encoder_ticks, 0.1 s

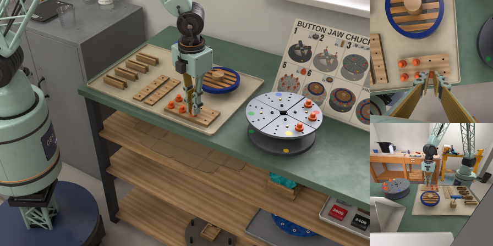R joints 0 32 117 0 31 135, 695 -1 59, 0 0 -100, 70 -71 0, 14. Torso joints 57. Base. Camera 778 -1314 1025, -7 78 -62, 100 6 -4
2049,2408,3377,2047,2405,3586,14,57,0,0,2048

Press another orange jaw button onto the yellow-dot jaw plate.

2056,2391,3349,2047,2451,3579,0,57,0,0,2048
